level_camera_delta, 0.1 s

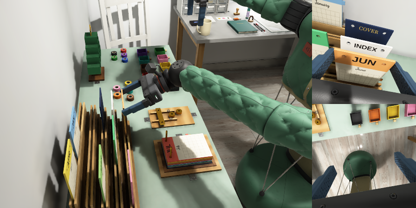R 159 371 1025, 0 100 0, -24 0 97, 110. L -98 531 683, -89 43 -15, -16 0 99, 104. Camera 684, 1 62 78, 100 -1 0

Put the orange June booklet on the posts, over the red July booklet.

R500500500500500500500 L500469500500500500496
